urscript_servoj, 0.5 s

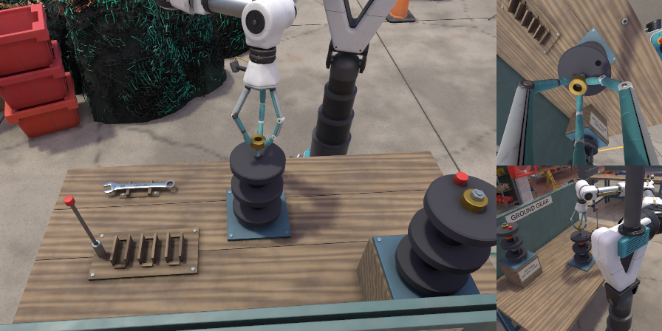R joints 95 52 -87 124 83 -88 -56, 561 -175 318, 24 3 -97, -60 79 -12, 33, tips 0 -25 199, 18 11 199, -20 12 199. Torso joints 391. Base. Camera 1242 7 971, -65 -20 -73, -28 96 -1
servoj([1.6585, 0.9049, -1.5114, 2.1588, 1.4466, -1.5398, -0.9796])
rq_move(206)
set_thumb([0.000, -0.025, 0.199])
set_index([0.018, 0.011, 0.199])
set_middle([-0.020, 0.012, 0.199])
set_torso([0.391])
set_base([0.000, 0.000, 0.0000])

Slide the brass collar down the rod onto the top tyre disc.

servoj([1.6562, 0.9145, -1.5086, 2.1555, 1.4510, -1.5330, -1.0179])
rq_move(228)
set_thumb([0.000, -0.009, 0.194])
set_index([-0.004, -0.002, 0.191])
set_middle([0.004, -0.003, 0.189])
set_base([0.000, 0.000, -0.0006])
